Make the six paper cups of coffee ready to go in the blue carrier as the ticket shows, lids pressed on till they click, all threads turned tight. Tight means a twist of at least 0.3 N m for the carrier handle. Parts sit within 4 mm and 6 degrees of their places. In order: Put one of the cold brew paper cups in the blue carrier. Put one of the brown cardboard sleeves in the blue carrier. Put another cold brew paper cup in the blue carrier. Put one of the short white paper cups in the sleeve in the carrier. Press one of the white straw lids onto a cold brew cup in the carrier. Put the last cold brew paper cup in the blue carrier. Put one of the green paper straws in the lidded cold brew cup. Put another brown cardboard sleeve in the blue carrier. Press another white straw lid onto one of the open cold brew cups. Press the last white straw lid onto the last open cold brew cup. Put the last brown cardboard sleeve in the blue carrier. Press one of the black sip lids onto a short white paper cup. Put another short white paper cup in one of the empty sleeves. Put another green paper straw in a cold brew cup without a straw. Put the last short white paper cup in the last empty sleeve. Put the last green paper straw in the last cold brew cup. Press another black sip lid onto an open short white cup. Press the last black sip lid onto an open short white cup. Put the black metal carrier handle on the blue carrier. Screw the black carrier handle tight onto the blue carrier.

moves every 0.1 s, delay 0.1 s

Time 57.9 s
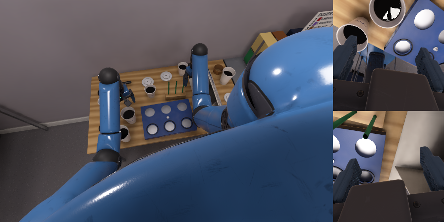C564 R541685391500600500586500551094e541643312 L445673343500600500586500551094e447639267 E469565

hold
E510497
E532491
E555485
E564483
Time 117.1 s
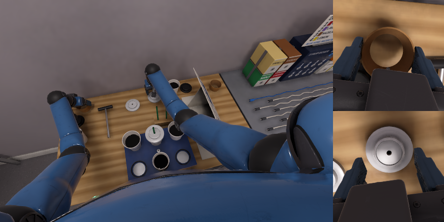C560 R481689397495598519597500524076e522629315 L374690371495590543599501511076e419637278 E486560

L536496460500516500500
L536497460499516500500
L536496460499516499500
L535496460500516499500
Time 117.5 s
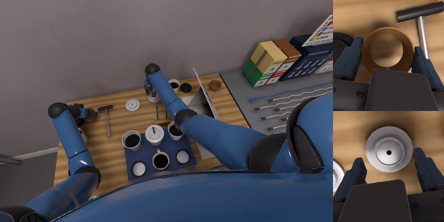C560 R481689397495598519597500524076e522629315 L390688354505590543599501487076e429647261 E486560

L535496459500516500500
L535496459500516500500
L536497459500516499500
L536500459500516499500
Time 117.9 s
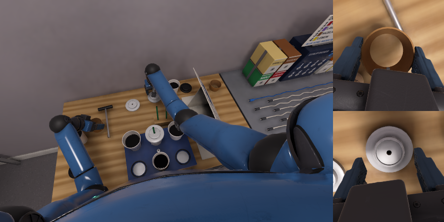C560 R481689397495598519597500524076e522629315 L405686336515590541593501464076e438651246 E486560

L536502459499516499500
L535506460499515499500
L534509463500514500500
L528509470500512500500
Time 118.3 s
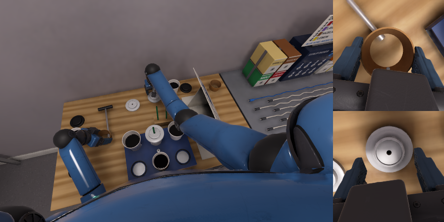C560 R481689397495598519597500524076e522629315 L420686318524590536583500444076e448652231 E486560

L519507479500508500500
L509504489500504499500
L503502497499502499500
hold
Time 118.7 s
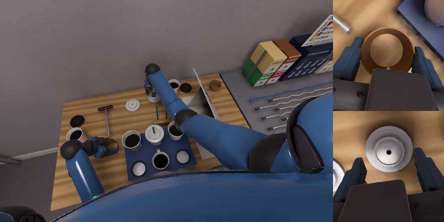C560 R481689397495598519597500524076e521629315 L429689308529590533575500434076e454651222 E486560

hold
hold
hold
R500507499
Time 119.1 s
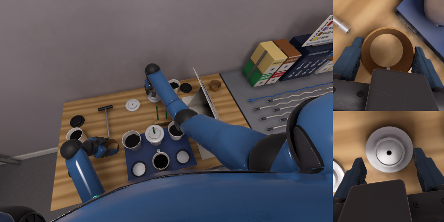C560 R481689397495598519597500524076e522629315 L429690308529590532574500433076e453651222 E486560

R499515500
R499519500
R500519500
R500516500
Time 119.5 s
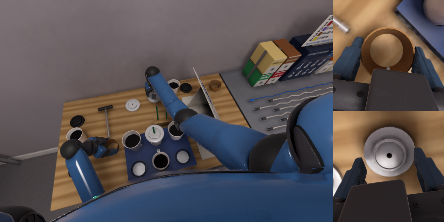C560 R481695397495598519597500524076e521628315 L429690308529590532574500433076e453651222 E486560

R500510500500500501476
R500504500
R500502500
hold
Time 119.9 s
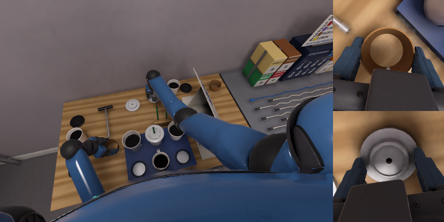C560 R481700397495598519597501524076e521628316 L429690308529590532574500433076e453651222 E486560

hold
hold
hold
hold
R500498499
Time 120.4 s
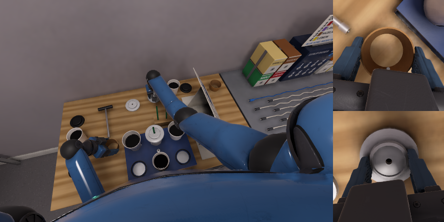C560 R481700397495598519597501524058e521628316 L429690308529590532574500433076e453651222 E486560

R501491499
R503484497
R507480492499500499500
R511480487
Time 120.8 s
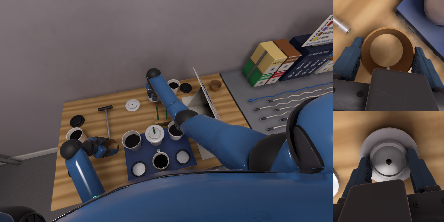C560 R482695395495598519597501524058e522629314 L429690308529590532574500433076e453651222 E486560

R510488486500500500500
R508498487
R504501493
hold
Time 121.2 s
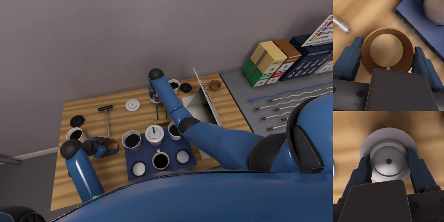C560 R486691390495598519597500524058e525635309 L429690308529590532574500433076e453651223 E486560

R500500500
R500500500501500500500
hold
hold
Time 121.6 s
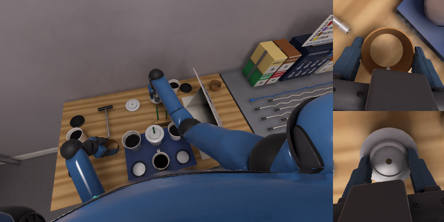C560 R486692390495598519597500524058e526635308 L429690308529590532574500433076e453651222 E486560

R500499500 L500499499
R500495500e500495500 L500495500e501495499
R500487500e500487500 L500487500e501487499
R500480500e500481500 L500480500e500481499
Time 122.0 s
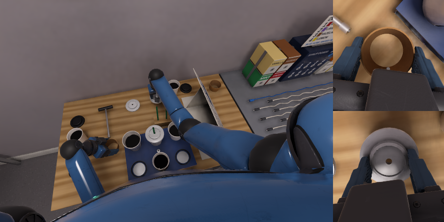C560 R486691390495598519597500524058e526636308 L429689308529590532574500433076e453652222 E486560

R500475499e500479501 L500475500e500479500
R500474499e500479501 L500474500e500479500
R500477500e500479501 L500477500e500479500
R500480500e500479501 L500480500e501479499
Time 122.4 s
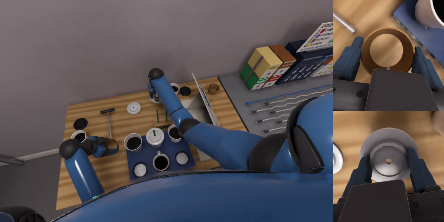C560 R486690390495598520597500524058e526637308 L429688308529590532574500433076e453652223 E486560

R500485500e500479500 L500485500e501479498
R500493500e500487500 L500493500e501487498
hold
hold
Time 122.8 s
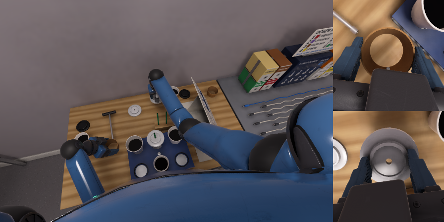C560 R486692390495598519597500524058e526635308 L429690308529590532574500433076e453651223 E486560

hold
L500499500
R501499499 L501499499
R506496494 L505497493498500502500
R514494487 L511495485496500504500
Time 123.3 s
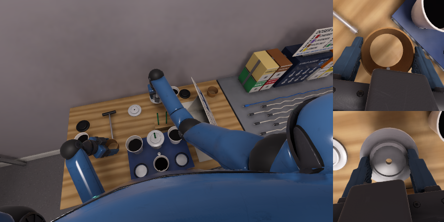C560 R486692390495598519597500524058e526636307 L429690308529590532574500433076e453651222 E486560

R524492478 L519494475495500506500
R531490471 L526495467494500506500
R536489468 L531500465
R538489468 L534506468500500500500
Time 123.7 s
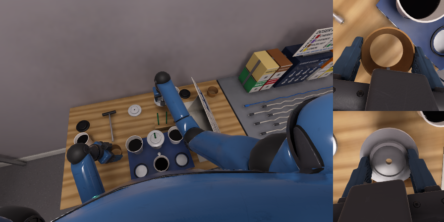C560 R495688381495598520597500524058e533642298 L437688298522594525574500433076e456649212 E486560

R537488469 L537509475503500497500
R536488469 L541510481505500495500
R532490467 L542510484505500495500
R528492464 L541510485504500496500
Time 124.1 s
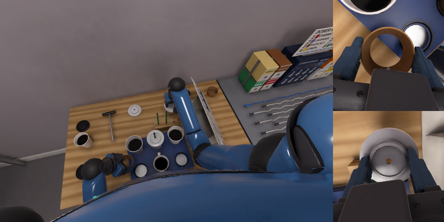C560 R512683367495598520597500524058e541649284 L453691287524593528575501433076e454641192 E486560

R520493459499500499500 L532511488503500497500
R509495454 L521512492502500498500
R497496452 L511508496501500498500
R488496453
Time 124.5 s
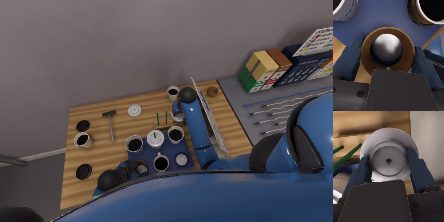C560 R520680349495598520597500524058e548652268 L467696281528590532575501434076e436636184 E486560

R482497456
R479499458
R482503467
R487506479
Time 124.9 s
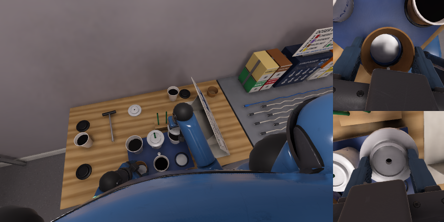C560 R513678330496598520597499524058e554652255 L468697281529590533575500433076e435636184 E486560

R492505490
R497503497
hold
R500500500 L500500500
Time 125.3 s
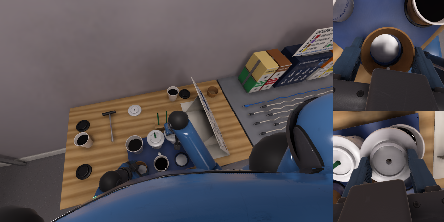C560 R510680324495598519597500524058e557652253 L468697281529590533575500433076e435636184 E486560

hold
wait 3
R499500500
hold
hold
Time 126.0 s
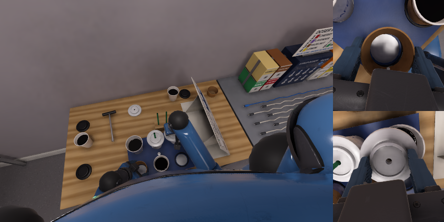C560 R509680324495598519597500524058e556652253 L468697281529590533575500433076e435636184 E486560

L499510500
L498519501
L499517501
R502500501 L500511500500500500512
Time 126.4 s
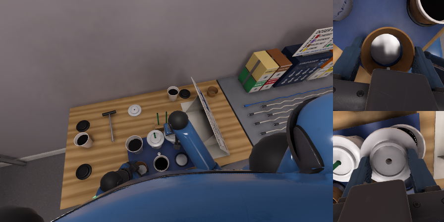C560 R509680324495598519597500524058e556652253 L468701281529590533575500433076e436636184 E486560

R508503503 L500506499
R513507504 L500502500
R511508503
R506508502
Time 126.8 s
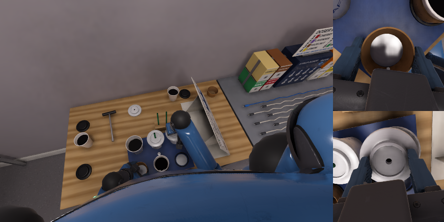C560 R513682325495598519597500524058e557652251 L468704281529590533575500433077e437637185 E486560

R502508501
R500508500 L500499500
R500509500 L500490500
R500509500 L499481500500500500488
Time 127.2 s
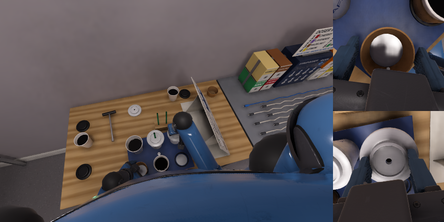C560 R514685325495598519597500524058e557651250 L468704281529590533575500433088e436637185 E486560

R500508500 L493477503500498500500
R501511499 L486476508500496501500
R500511500 L476475518499494501500
R500510500 L469475528499491501500
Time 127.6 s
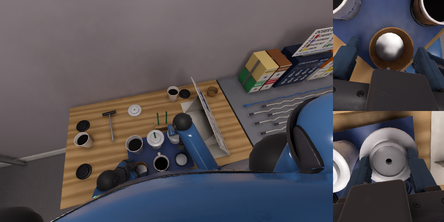C560 R514687326495598520597500525058e558651250 L464695283528590534577501436080e441636184 E486560

R500505500 L470477537498491501500
R500501499 L476480545497491502500
R500500500 L483483550497492502500
L488487551497493502500
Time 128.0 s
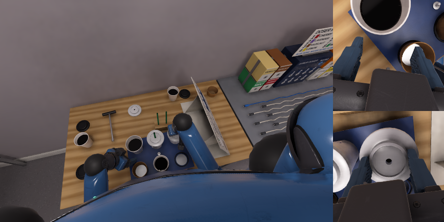C560 R514687325495598520597500524058e558651249 L452685298522591534584500446076e451645200 E486560

L493492551498493502500
L495496552498493502500
L496502552497493501500
L496508552496493501500
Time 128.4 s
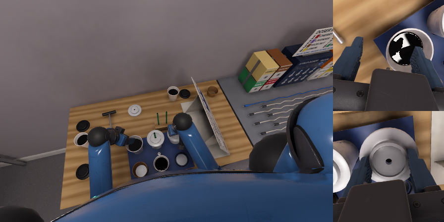C560 R514687325495598519597500524058e558651249 L449681320516593533590501456076e447652226 E486560

L495515550497493502500
L495520548497492502500
L495523546497492501500
L496524546497492501500
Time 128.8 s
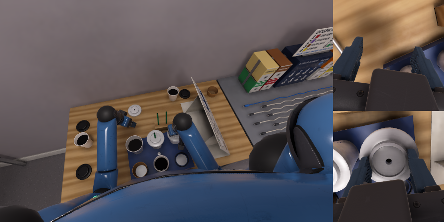C560 R514687325495598519597500524058e558651249 L447687343510595528594500466076e445651249 E486560

L497523547496492502500
L499522547496492501500
L500521546497492501500
L500520544497493501500
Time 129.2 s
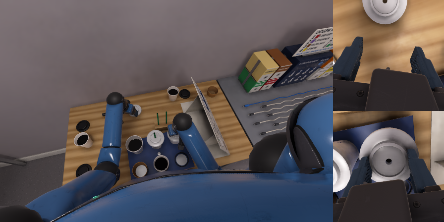C560 R514687325495598519597500524058e558651249 L445697364505597523598500478076e445645270 E486560

L501518534498494501500
L501516523499496500500
L500511511500498500500
hold
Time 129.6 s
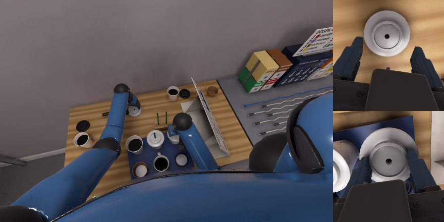C560 R514687325495598519597500524058e558651249 L446706379502598519599500487076e445634289 E486560

R500500499
hold
R500500500500500500512 L500501500
L500507500
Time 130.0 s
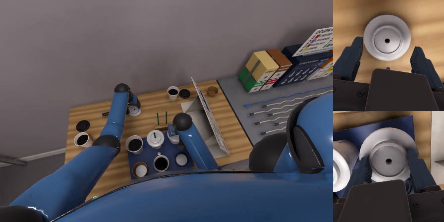C560 R514687325495598519597500524058e558651249 L446706380502598520599500487076e445634290 E486560

R500499500 L500514500
L500519499
R500498500 L500521499
L500517499
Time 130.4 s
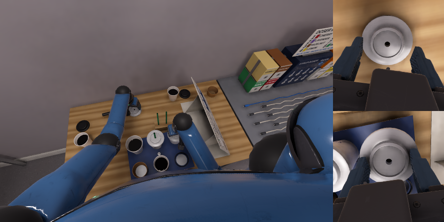C560 R514687325495598519597500524070e558651249 L446712380502598520599500487076e445633291 E486560

R500499500 L500511500500501500476
R501493501 L500506500
R503485503501500500524 L500502500
R510481515504501501500
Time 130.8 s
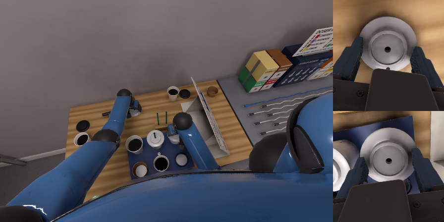C560 R514685325495598519597500524070e557651249 L446718380502598519599500486076e445630294 E486560

R518479528506501502500 L500500500
R520478539508502502500
R516478546508503502500
R505478550507503501500
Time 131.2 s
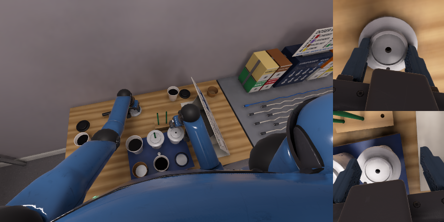C560 R521676337493596527597501523094e554652253 L446718380502598520599500486057e445630295 E486560

R494477549505503500500 L500499500
R487475547503504500500 L500493499
R485474546 L500485496
R488474544501502500500 L499479485
